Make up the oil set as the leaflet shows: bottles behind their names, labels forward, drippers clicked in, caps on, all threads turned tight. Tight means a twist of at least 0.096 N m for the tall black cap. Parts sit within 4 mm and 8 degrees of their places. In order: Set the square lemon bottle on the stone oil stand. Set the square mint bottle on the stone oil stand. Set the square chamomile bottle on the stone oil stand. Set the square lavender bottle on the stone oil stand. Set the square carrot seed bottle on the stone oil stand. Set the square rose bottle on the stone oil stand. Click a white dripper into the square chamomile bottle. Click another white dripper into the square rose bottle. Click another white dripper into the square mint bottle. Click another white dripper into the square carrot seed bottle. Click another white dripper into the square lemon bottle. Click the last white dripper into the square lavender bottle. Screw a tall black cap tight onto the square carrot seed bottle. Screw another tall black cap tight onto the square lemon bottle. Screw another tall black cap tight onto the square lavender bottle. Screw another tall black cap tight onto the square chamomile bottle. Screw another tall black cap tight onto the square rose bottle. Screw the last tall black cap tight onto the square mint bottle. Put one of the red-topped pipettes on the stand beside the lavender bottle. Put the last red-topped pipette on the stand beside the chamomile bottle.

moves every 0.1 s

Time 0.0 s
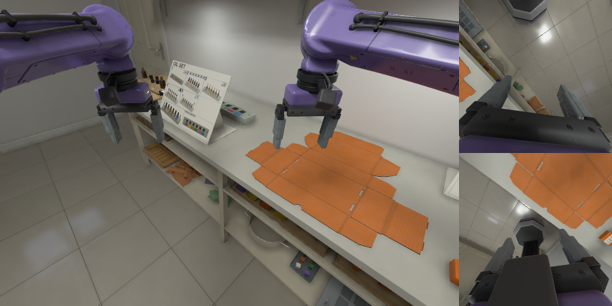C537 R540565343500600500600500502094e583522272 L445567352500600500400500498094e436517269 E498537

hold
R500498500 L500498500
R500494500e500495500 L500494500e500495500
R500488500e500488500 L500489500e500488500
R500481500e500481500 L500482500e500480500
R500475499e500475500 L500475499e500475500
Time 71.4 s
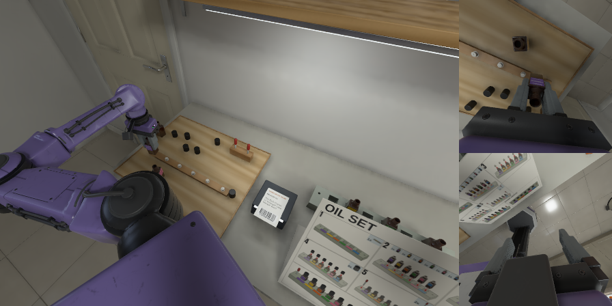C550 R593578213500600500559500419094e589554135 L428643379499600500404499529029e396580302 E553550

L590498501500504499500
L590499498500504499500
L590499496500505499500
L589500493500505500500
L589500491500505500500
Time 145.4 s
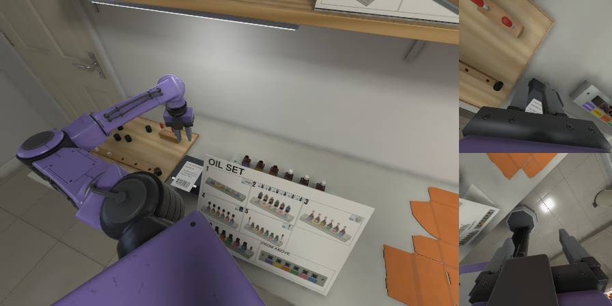C550 R593578213500600500559500419094e589554135 L453639386501600500600499503030e403584318 E553550

L408501520500478501500
L407503516500478501500
L407504512500479501500
L406506507500479501500
L406509503500480501500e497507490
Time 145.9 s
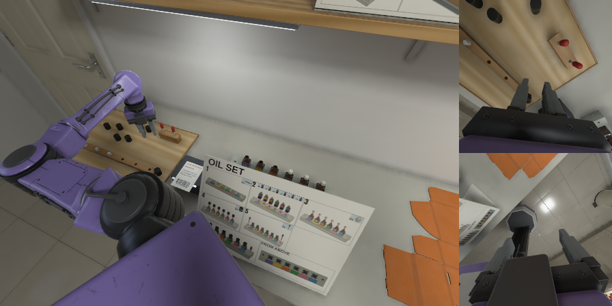C550 R593578213500600500559500419094e589554135 L417641393501600500595499532030e400586311 E553550

L407513498500481501500e499511493
L408518494500482501500
L412526489500484501500
L419534486500486501500
L437542487501489501500
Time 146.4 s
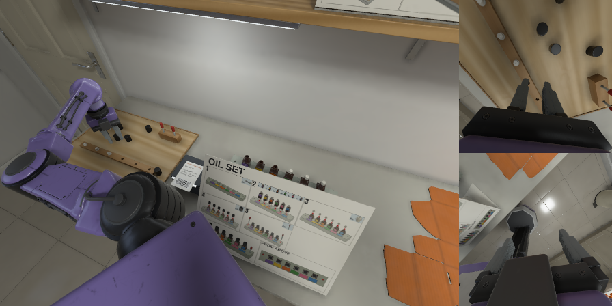C550 R593578213500600500559500419094e589554135 L381648391501600499584499554030e400589310 E553550

L456546490501492502500e507518506
L476542494
L488533497
L496520499500499501500
hold
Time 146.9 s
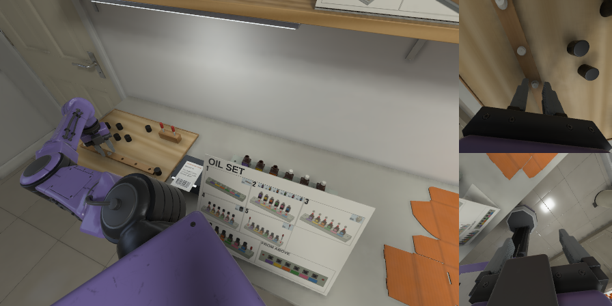C550 R593578213500600500559500419094e589554135 L370663388500600500580500560030e402595312 E553550

hold
L500501500
hold
hold
L500500500500500500470
hold
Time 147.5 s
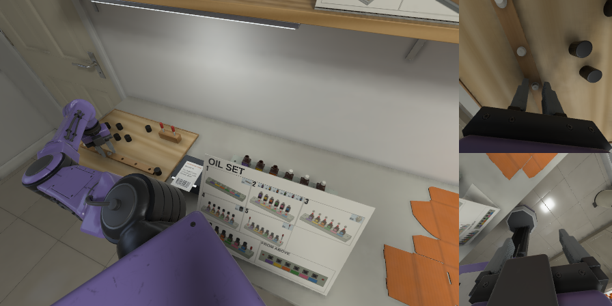C550 R593578213500600500559500419094e589554135 L370664388500600500580500560015e403595312 E553550

hold
hold
L500494500
L500484500
L503468501
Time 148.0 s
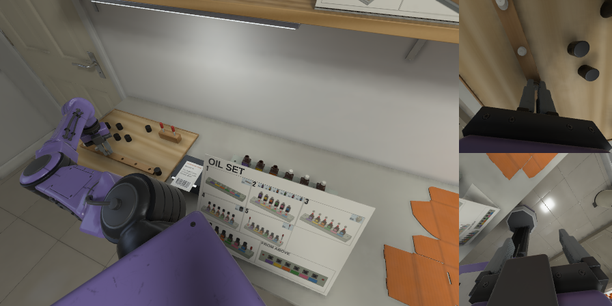C550 R593578213500600500559500419094e589554135 L370662388500600500580500560011e402594312 E553550

L508451503e493483493
L521440506e492479494
L537437510e494479495
L555444513
L570457515
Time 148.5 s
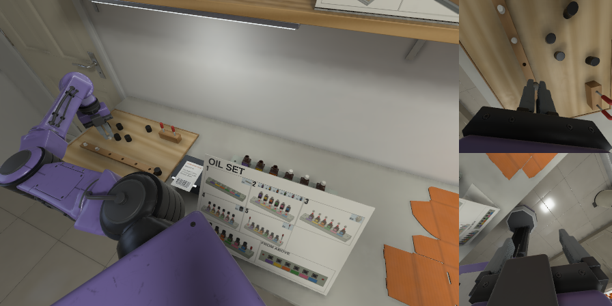C550 R593578213500600500559500419094e589554135 L382639392500600500580500560011e399587309 E553550

L581472513
L587485509
L590493504e502492507
L591498499
L591500494
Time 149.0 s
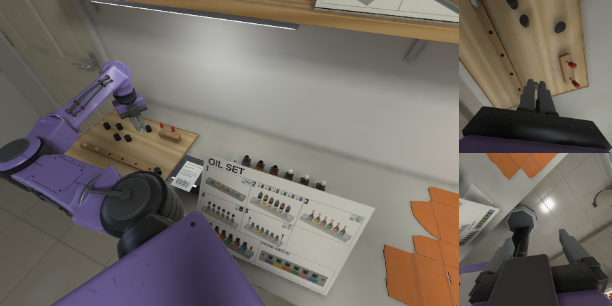C550 R593578213500600500559500419094e589554135 L417634394499600500580500560011e399581311 E553550

L590500490
L590500485
L589500482
L589500478
L588500476
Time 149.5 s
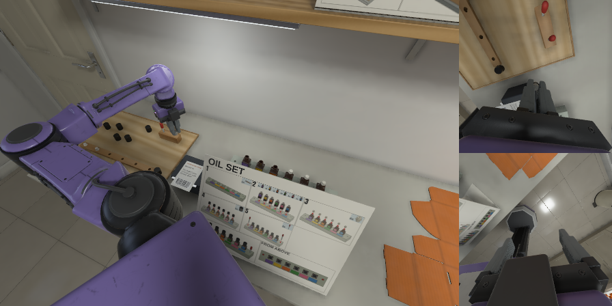C550 R593578213500600500559500419094e589554135 L452634388499600500580500560011e403578318 E553550

L587501473
L586501471
L585501469
L585500468
L584500468
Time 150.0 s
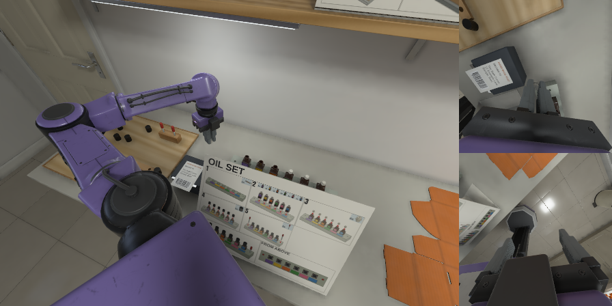C550 R593578213500600500559500419094e589554135 L486634376499600500580500560011e412575332 E553550

L584499468
L584500468
L585500469
L584501471
L584502473
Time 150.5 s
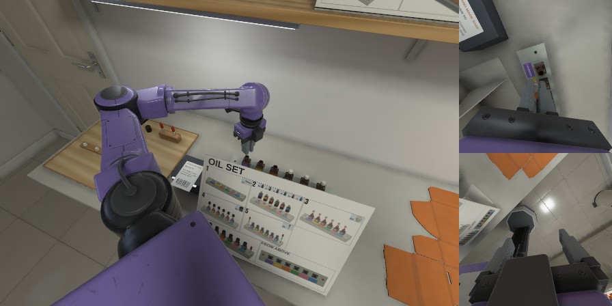C550 R593578213500600500559500419094e589554135 L519634363499600500580501560011e434575349 E553550

L577506477
L568511481
L550516487
L530519493e530507505
L514517498e514507502
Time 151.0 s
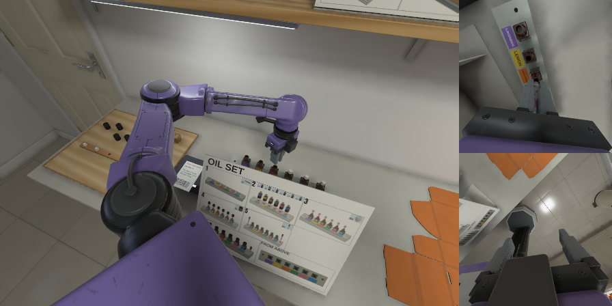C550 R592578213500600500559500419094e589554135 L541639357499600500580501560011e457575356 E553550

Le504506500
hold
hold
hold
L500500500
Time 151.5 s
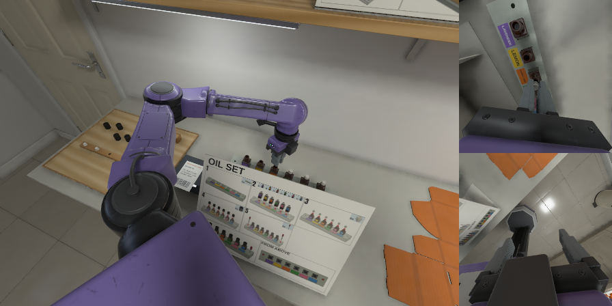C550 R592578213500600500559500419094e589554135 L542641357500600500580500560011e459577356 E553550

L500501500
L499505499
L499510499
L499516499
L500519499
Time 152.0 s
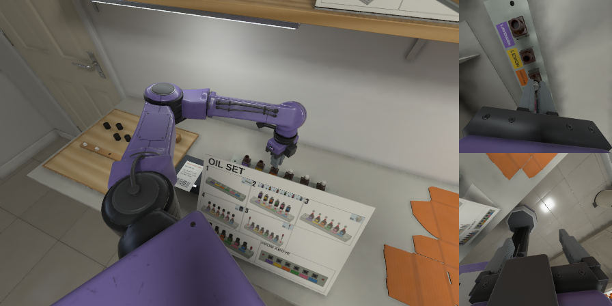C550 R593578213500600500559500419094e589554135 L542644357500600500580500560011e459578356 E553550

L500521500
L500520500
L499518500
L499516500
L499515501
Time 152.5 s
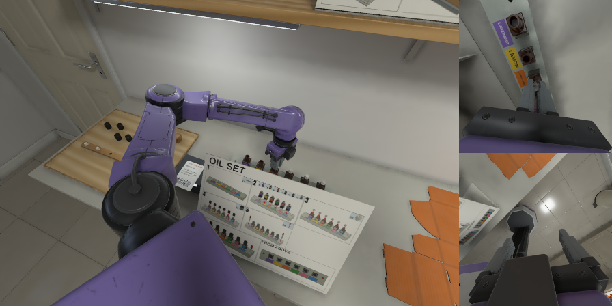C550 R593578213500600501559500419094e590554137 L543647357501600501580499560011e460579357 E553550

hold
hold
hold
L499506501
L499500501499500501514
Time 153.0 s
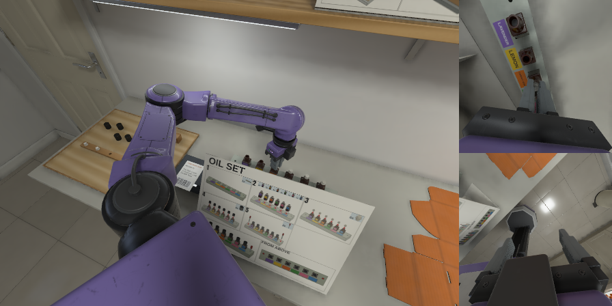C550 R593578213500600500559500419094e589554136 L542647357501600500580499560013e459579357 E553550

L500499501
hold
L500496500
L499495499
L498488499
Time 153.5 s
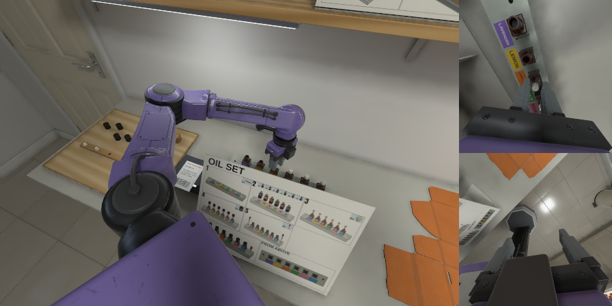C550 R593578213500600500559500419094e589554136 L542646357500600500580500560025e459578356 E553550

L494479502
L478472507
L459469512
L438473516
L423480519
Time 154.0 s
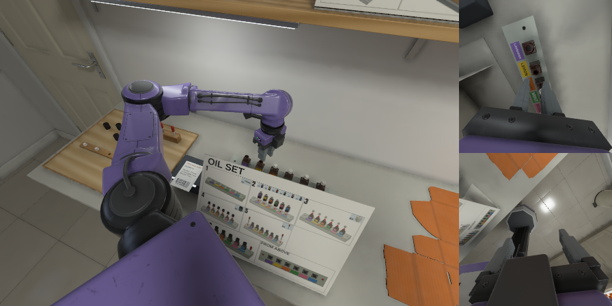C550 R592578213500600500559500419094e589554135 L529635360501600500580499560025e448575354 E553550

L415489522
L412495523500501501500
L411499523
L411500523e439503452
L410500522e446501449
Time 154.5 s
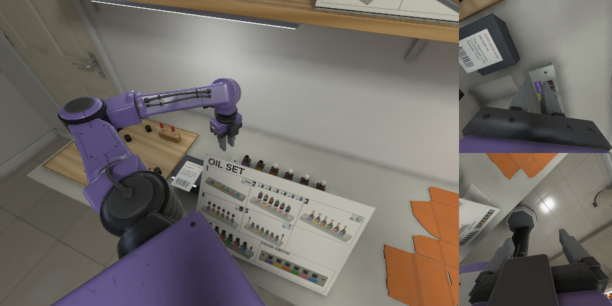C550 R593578213500600500559500419094e589554135 L494633370501600500580499560025e419577339 E553550

L410500523
L410501523500501501500
L413501523
L422501520
L433500517
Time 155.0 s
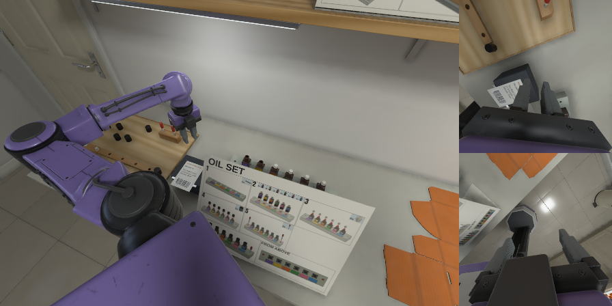C550 R593578213500600500559500419094e589554135 L461634379501600500581499559025e403578320 E553550

L449500512
L464500509
L480500505
L490500503
hold
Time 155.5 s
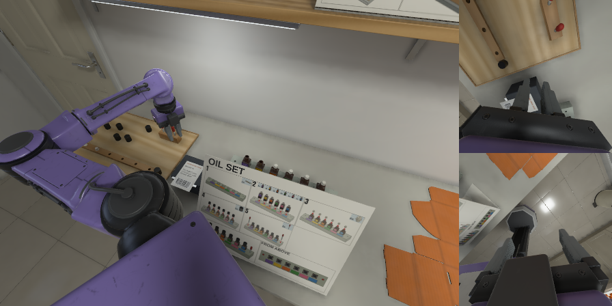C550 R593578213500600500559500419094e589554135 L449633382500600500581500559025e400579314 E553550

hold
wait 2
B500500496
B500500487
B500500476
L502500500 B500500466
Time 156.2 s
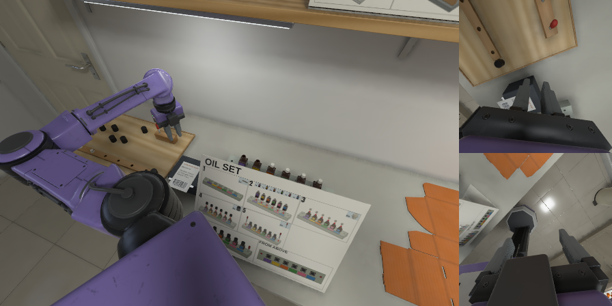C550 R593578213500600500559500419094e589554135 L449634382500600500581500559025e400579313 E553550

B500500458
R500500499 B500500449
R500500499 L501500500 B500500441
B500500434
B500500429
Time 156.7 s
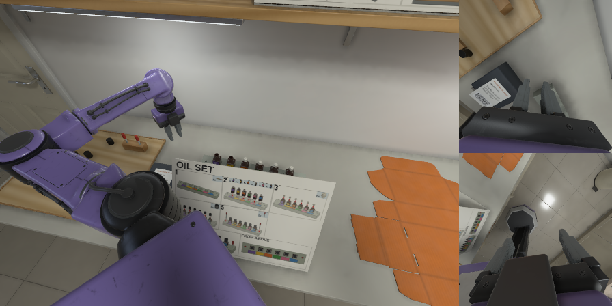C550 R592578213500600500559500419094e589554135 L449634382500600500581500559025e400579314 E553550

R500500499 L501500500 B500500424
R500500499 B500500420
L501500500 B500500417
R500500499 B500500415
L501499499500501500500 B500500415
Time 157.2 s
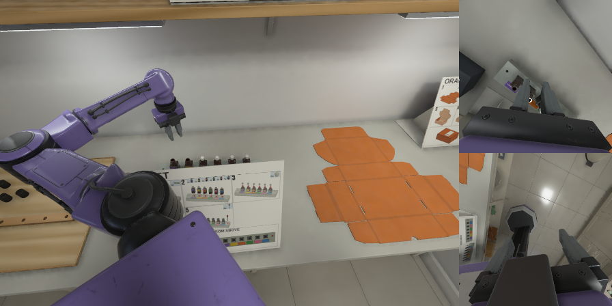C550 R592578213500600500559500419094e589555135 L449634382500600500581500559025e400579314 E553550

B500500416
B500500418
L500500500500500500500 B500500420
B500500424
L499500500 B500500430
